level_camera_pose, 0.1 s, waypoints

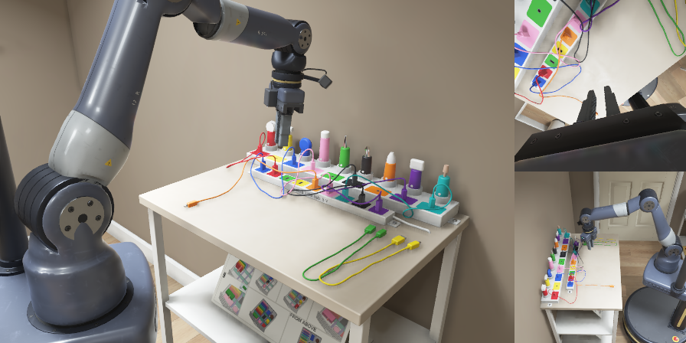R 54 302 951, -8 100 -3, 27 -1 -96, 18. Base. Camera 481, 0 37 93, 100 0 0
R513575488492600497527499404018 B500500500

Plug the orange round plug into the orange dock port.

R488579492468593485541499409018 B500499500
